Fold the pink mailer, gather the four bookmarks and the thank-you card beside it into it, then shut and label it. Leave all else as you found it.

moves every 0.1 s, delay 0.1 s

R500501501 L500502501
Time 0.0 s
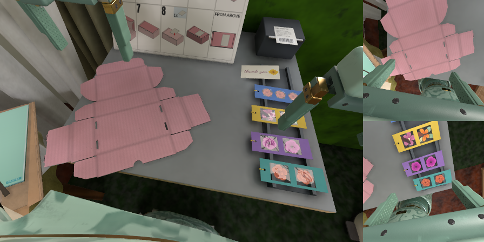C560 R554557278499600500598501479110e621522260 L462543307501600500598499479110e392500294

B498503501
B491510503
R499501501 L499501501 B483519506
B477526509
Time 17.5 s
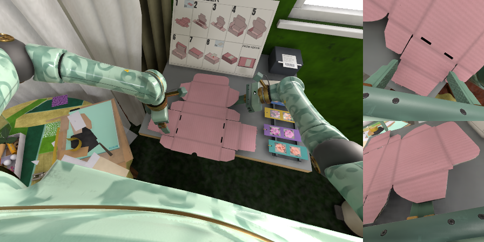C561 R546639353420557517521500598000e583584275 L487634328517597517525513404100e410557314

L530493494511465485500
L529493494511465485500
L529492494511466485500
L528492494512466485500
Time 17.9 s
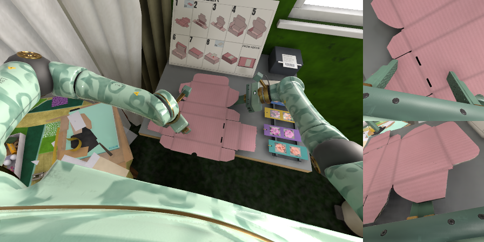C561 R546639353420557517521500598000e583584275 L500631325521588543572515433100e420569313

L526496494511468485500e537535487
L525502495510471486500e537534483
L523512496509480489500e531528482
L520519497507490492500
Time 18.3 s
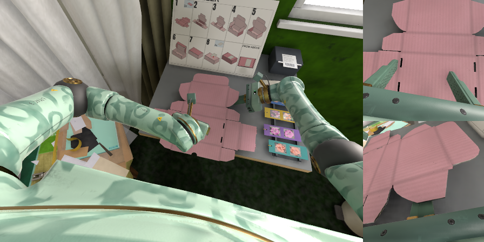C561 R546639353420557517521500598000e583584275 L511631323514576564596504474100e435583306

L512518498504496495500
L503514499
L499511499
L499510499
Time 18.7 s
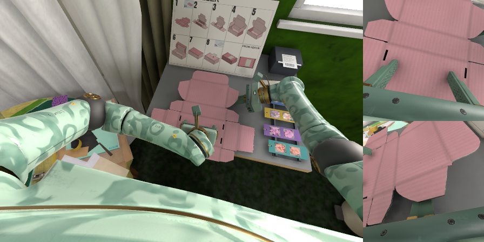C561 R546639353420557517521500598000e583584275 L516638323515571569598499480100e439587304

L499511499
L499511498
L499508498
hold
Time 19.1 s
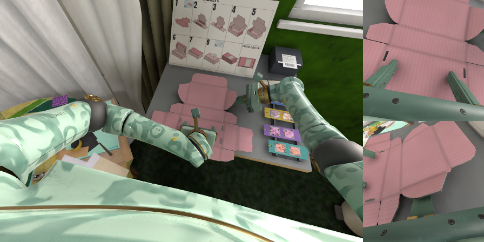C560 R546639353420557517521500598000e583584275 L516640324515570569598499480100e439587303

hold
R494492495500498505500
R488485489500496510500
R486482485499494512500
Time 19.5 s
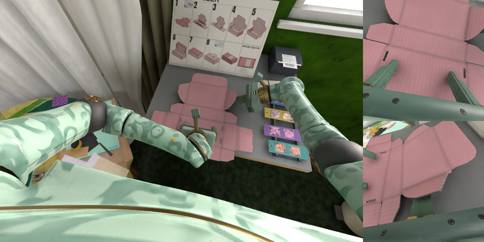C561 R544637351417553516519501598000e584585273 L516640324515570570598499480100e439588303

R483482483498492512500
R484484478497491510500
R487489472497491507500
R490497469497493503500
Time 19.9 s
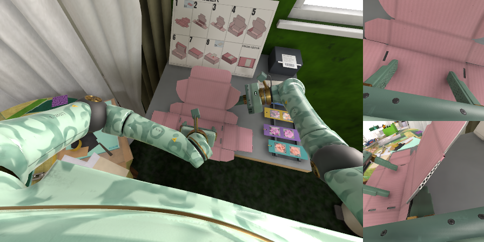C561 R539629343409541505508506600000e585588270 L516640324515570570598499480100e439588303

R491504469497495500500
R492507471498498496500
R492508473500502493500
R491509475501504491500
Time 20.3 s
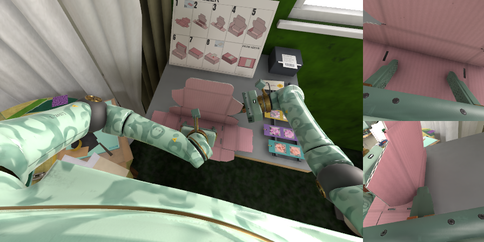C560 R536630331410543500504508600000e590595258 L516640324515570570598499480100e439588303

R491511477501505490500
R494507486501504493500
R497503494
R503499506498498499500
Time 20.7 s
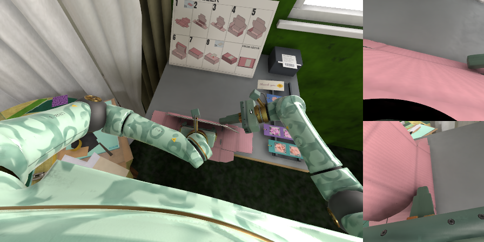C560 R534632325416553508512505599000e593598249 L516640323516570569598499479100e439588303

R510494516497496499500
R522494524497498496500
R532494525498500493500
R536492512501504490500
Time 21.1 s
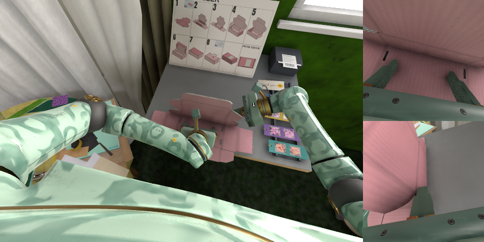C560 R540630332418557503509508599000e594591260 L516640323516570569598499479100e439587303

R535488497504508487500 L499506500
R525488483506510486500 L499499501496499502500e501496505
R511489473507510486500 L499493503493499503480
R496491462508510486500 L499493506487499504500
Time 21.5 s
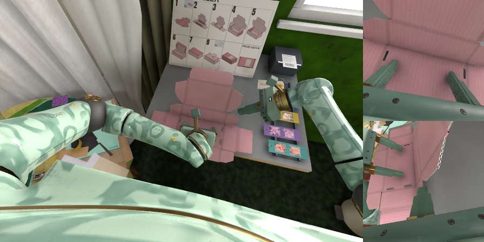C561 R553625329431571517522498598000e606590247 L516639323514573567598499480100e439586305

R485493453509509487500 L498498505480500505500
R478497451510508488500 L499501505477500505500e501483512
R474503455510507489500 L499502505478500505500e503484511
R470511459510507491500 L500501504479499504500
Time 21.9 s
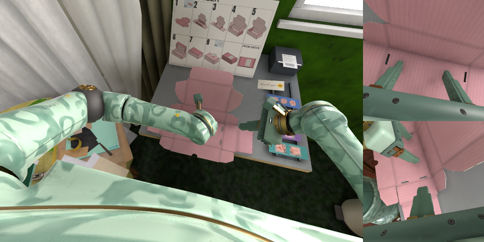C560 R547624310450579536533479592000e610592226 L515638326509590543598500480080e439580309

R466517462510507492500 L499500503481499504500
R464520463510506492500 L499500503484500503500
R465522466510506492500 L499501503487500502500
R469528474509506493500 L500505502492500502500
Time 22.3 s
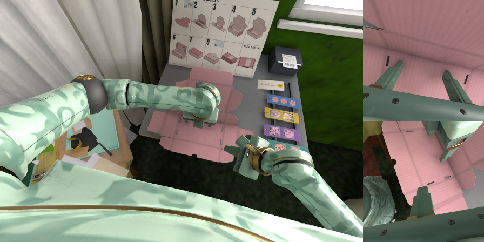C561 R533631293464578552539462584000e596601207 L515639327504598518598500481080e441577311

R473534482508505495500 L500508500
R479533489507503497500 L500509499
R484528494505502498500 L499508500
R492517498503501499500 L499508500
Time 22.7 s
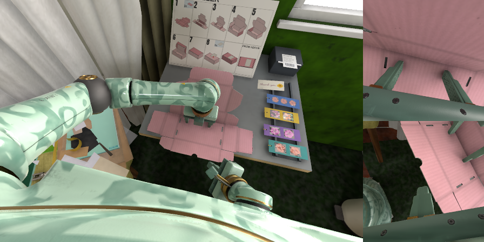C560 R522645286473573563542451576000e585604197 L516641328503599514598499480080e442578311

R498507500
hold
hold
hold
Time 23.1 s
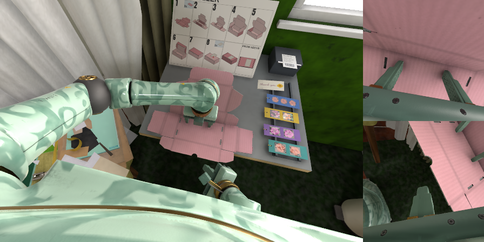C560 R521648286474572564543449575000e584604197 L516641328504599514598499480080e442578311

hold
R501500501
R502500502
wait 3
R496507509500501502500
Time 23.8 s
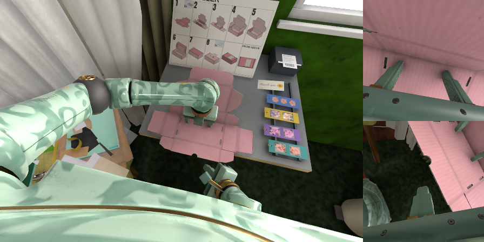C560 R521648286474572564543449575000e584604197 L515641328504599513598499480080e442578311

R492513517501501504500
R496509519501501506500
R502500518501500508500
R503488511500499509500
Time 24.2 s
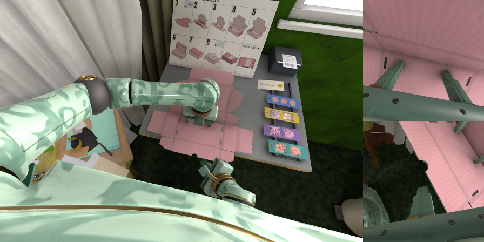C560 R520651293469569565548452574000e584606203 L516641328504599513598499480080e442578311

R501478505499498508500
R500474504498497508500
R500473503498497507500
R500474503498498505500
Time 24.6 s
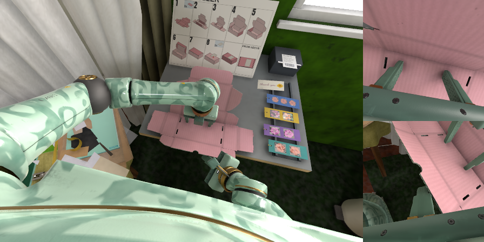C560 R519641295458566562550459577000e591604207 L516640328504599514598499481080e442577311

R501477503498499502500
R502480509498498501500
R504484516497497501500
R506487522497497501500
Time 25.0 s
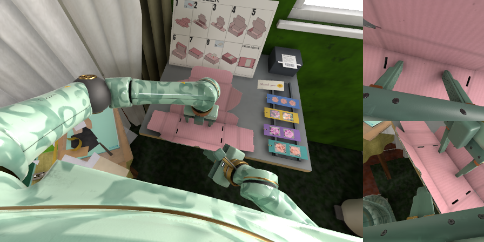C560 R520633298455568558548464580000e594604213 L516640329503599514598499481080e442577312

R508490526497497501500
R509496526498498501500
R509502523499499500500
R508505519499499500500
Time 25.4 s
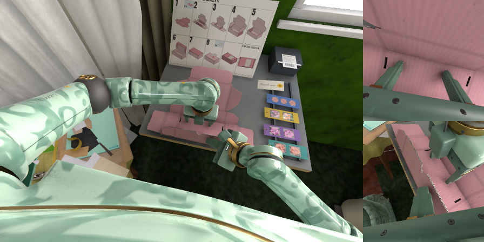C560 R522632307452570553546468583000e597602224 L516641329503599514598499481080e442577311

R506507515
R504505509500500499500
R502500502
R501493490
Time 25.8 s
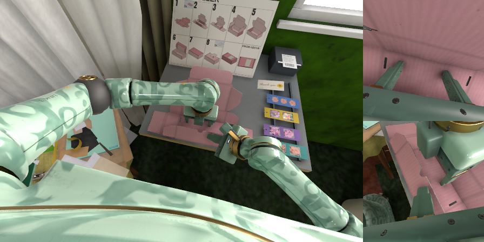C560 R523634310451570552545469584000e597602227 L516641328504599514598499481079e442578311

R501486477500500500500
R507491464500499504500
R515501457498497508500
R524509462492489511500e547461482
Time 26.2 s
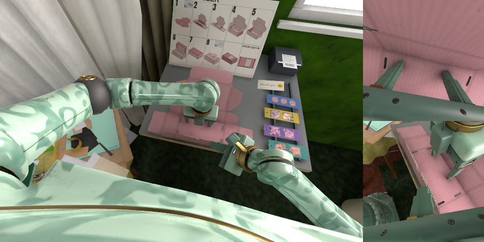C560 R527631296446568550545473585000e606596216 L516641328504599514598499481079e442578311

R532512474487487513500e552450506
R533511489486507513500e533464497
R527509497488526511500e507488475
R514506497493521507500
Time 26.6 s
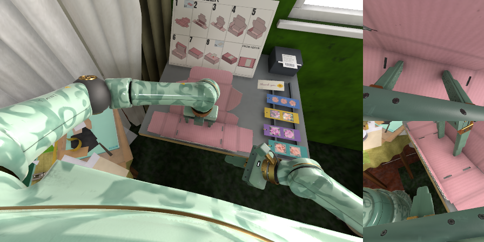C560 R539635289438565543555497584000e619583211 L516641328504599514598499481079e442578311

hold
hold
hold
hold
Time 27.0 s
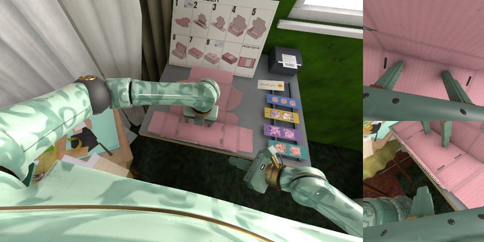C560 R540636289439564546560500580000e619583209 L516641328504599514598499481079e442578311

hold
R499500500
R499500499
hold
hold
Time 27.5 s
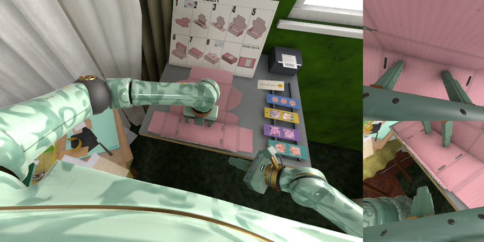C560 R540636289439564546560500580000e618583209 L516641328504599514598499481079e442578311

hold
R504500517
R508500533500499500500
R507500534
R503499528
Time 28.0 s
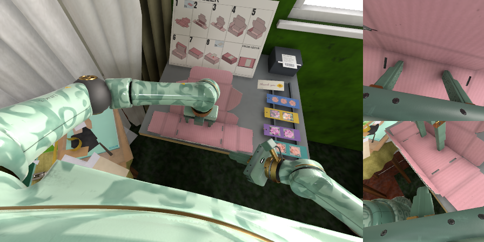C560 R542636298438564546559500580000e618585217 L516641328504599514598499481079e442578311

R496498523
R489497520
R484498516
R481498511
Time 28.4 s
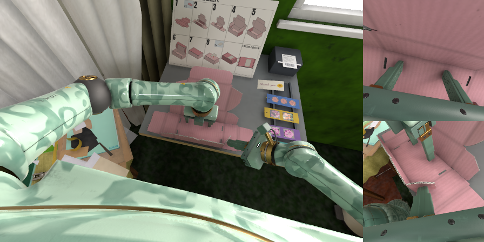C560 R539635307438564545559500581000e614589224 L516641328504599514598499481079e442578311

R480498506
R482499502
R488500501
R498500501
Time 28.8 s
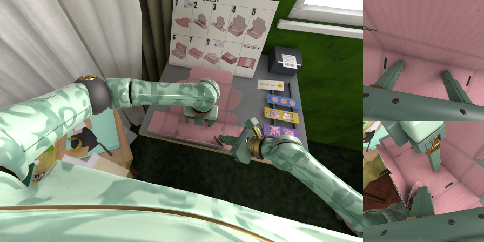C560 R531634309438564545559500580000e609593227 L516641328504599514598499481079e442578311

R517500501
R534501503
R545501510e521479499
R548500519
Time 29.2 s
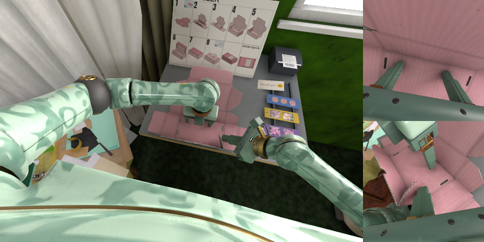C560 R540634310438564545559500580000e616587226 L516641328504599514598499481079e442578311

R544500529
R538500537
R525500542
R510500543
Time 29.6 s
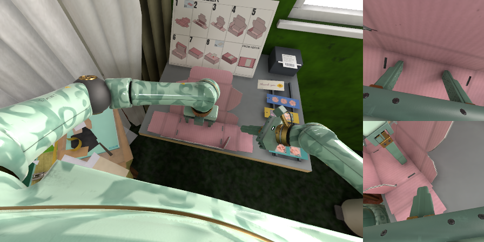C560 R558634324438564546559500581000e617584235 L516641328504599514598499481079e442578311

R492501536
R479502525
R476502509
R479501495
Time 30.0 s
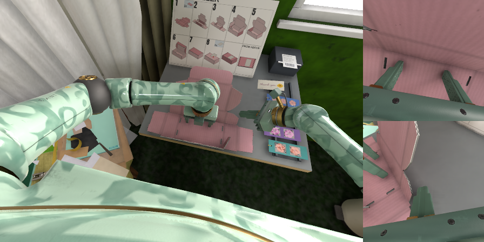C560 R553635337438564545559500581000e611587245 L516641328504599514598499481079e442578311

R485501481
R488501474
R485502473
R481499479
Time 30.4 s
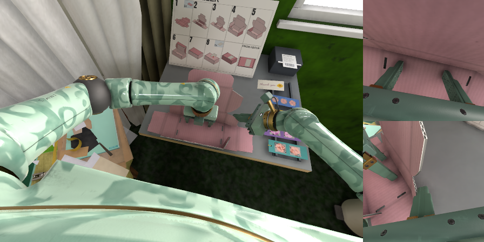C560 R547635329438564546560500580000e612588239 L516641328504599514598499481079e442578311

R477498486
R474499493
R475499499
R480500503
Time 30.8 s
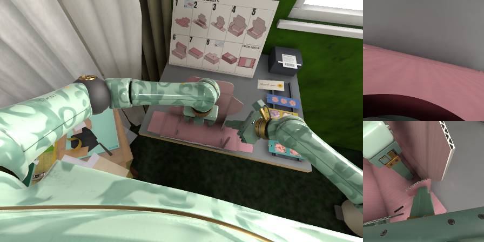C560 R538634324439564546560500580000e609591239 L516641328504599514598499481079e442578311

R487500503
R497500500
R515500493
R531500485499498498500
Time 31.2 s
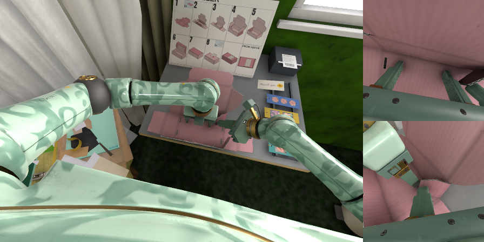C560 R535634324438564545559500581000e610591238 L516641328504599514598499481079e442578311

R535498481494491491500
R533497481489484482500
R529496484487482477500
R526496487487483475540
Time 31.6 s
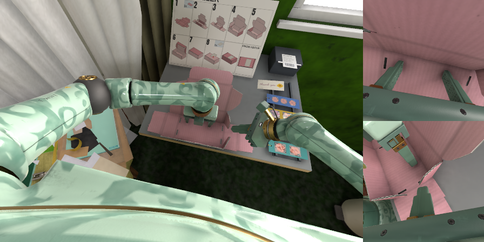C560 R549633316446579529546499589000e618580241 L516641328504599514598499481080e442578311

R523497490489485474540
R519497493491487475540
R514497495492490478540
R511497496494492482540
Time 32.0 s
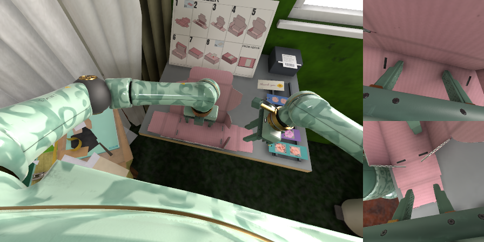C560 R558632312474596508526499597055e618574253 L516641328504599514598499481080e442578311

R507498498496495489540
hold
hold
R501509499499500496500
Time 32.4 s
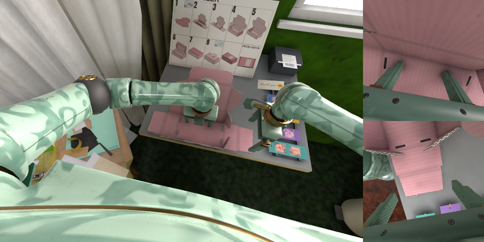C560 R560632311487599503520500598110e616572256 L516641328504599514598499481080e442578311

R502517499498500493500
R502518499498501492500
R502516498499501493500
R501513499500500496500
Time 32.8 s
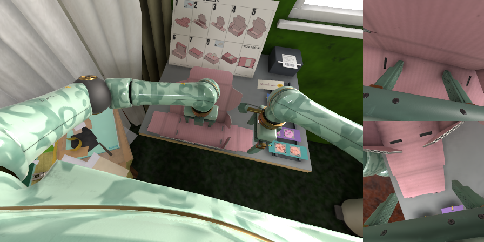C560 R561638310496600501521500598110e613575258 L516641328504599514598499481080e442578311

R500510500
R500508500
R500505500
R500503500
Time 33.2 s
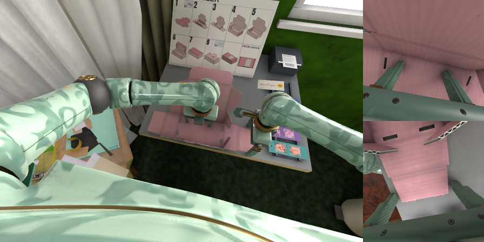C560 R561642310498600500520500598110e612576258 L516641328504599514598499481080e442578311

hold
hold
R500502500501500500483
hold
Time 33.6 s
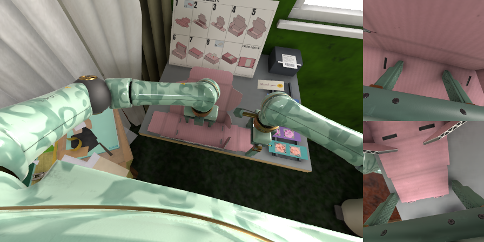C560 R561642310498600500520500598110e612576259 L516641328504599514598499481080e442578311

hold
R500502501
hold
R500502501501500500493
R500502501501500500504
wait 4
R500496501501500501500
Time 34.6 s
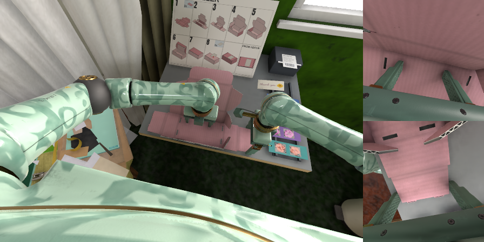C560 R561642310498600500520500598098e612576259 L516641328504599514598499481080e442578311

R499489501501500503500
R496479502502500504500
R492472503502500505500
R485469505502500506500
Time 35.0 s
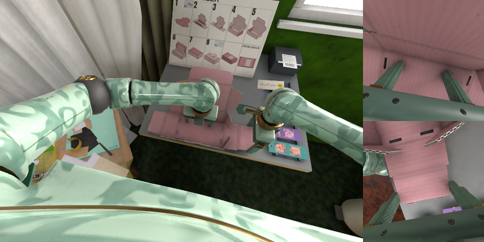C560 R560634310493600501520500598098e614573259 L516641328504599514598499481080e442578311

R479470506502500507500
R473472508502500507500
R470477509502500507490
R468483509503500506500
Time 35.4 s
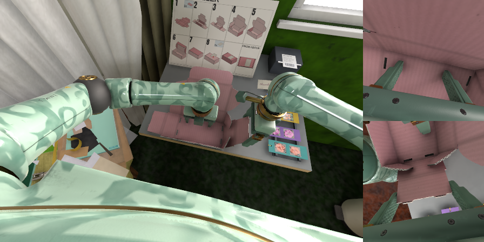C560 R549623312484599502520501598098e613570263 L516641328504599514598499481080e442578311

R469489509503500506500
R473493508502500505500
R478495507502500505500
R486497505e493507502
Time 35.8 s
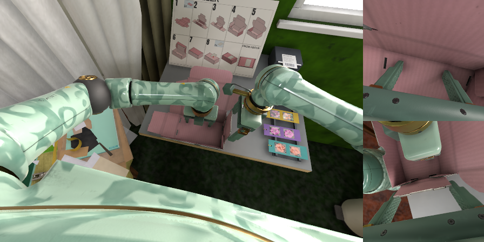C560 R538621315479598504520501598098e607571268 L516641328504599514598499481080e442578311

hold
hold
hold
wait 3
R499496502501501501514
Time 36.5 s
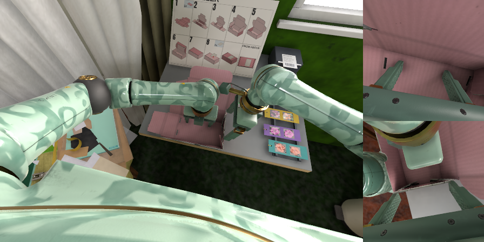C560 R537621315478597504520501598098e606573268 L516641328504599514598499481080e442578311

hold
hold
hold
hold
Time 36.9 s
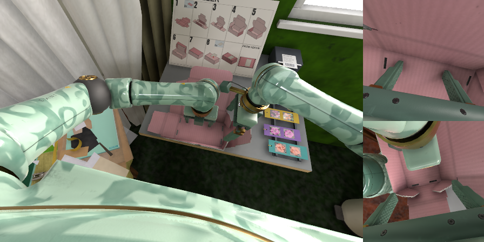C560 R537620315477597505521500598110e606573268 L516641328504599514598499481080e442578311

hold
L497501498500500500500
L494487495500500498500
R496503500501500501500 L491472493500503495500
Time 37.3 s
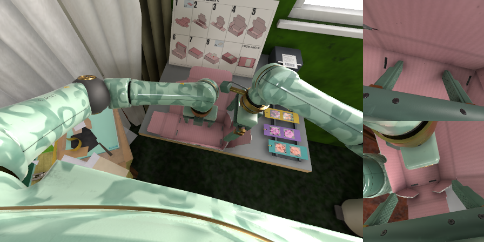C561 R537620315477597505521500598110e606573268 L514639327505599513598498481080e440577311

R488512501502500505500 L487465493500511491500
R481522503502499507460 L482468493501518488460
R478529505501499506460 L480473493501522487460
R479532504501500505460 L478477491503525486460
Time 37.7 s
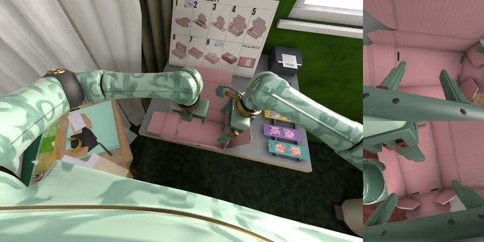C561 R530628317469595506520500598080e602580266 L508625324524596511589483458040e422573311

R486530502501500502480 L478482487506525486460
R492525501 L478488483509523487500
R497517500 L478494480512522487500
R499512499 L477498477514522486500
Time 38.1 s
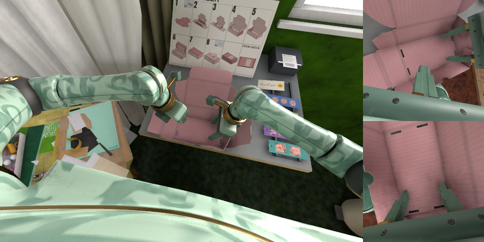C561 R526639318467594507520500598060e597585265 L498620317546588511565475428000e401573301

R500509499 L477500475515522486500
R500507499 L477502474515521487500
L478505474515520487500
L479512477516517488500
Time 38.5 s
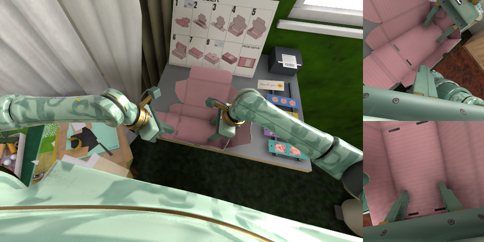C560 R526640318467594507520500598059e597586265 L489621306566574513534485407000e382568286

L482524482516510491500
L486531488513505494500
L492531496506502497500
R500507500 L497525502
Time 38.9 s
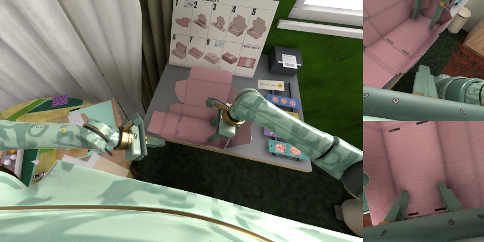C560 R526640318467594506520501598059e597586265 L483632301574564518524500403000e377569276

L499513502
L500503501500500500500
L500500501
hold
L501500506
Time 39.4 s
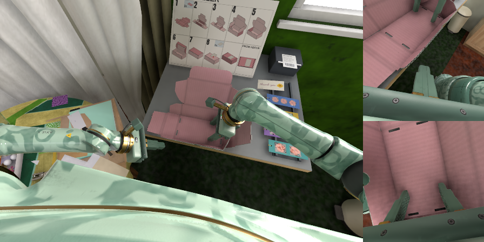C560 R526640318467594506520501598059e597586265 L482636301575564518524500403000e377570275

L504500519
L507500528
L509499528
L511499524
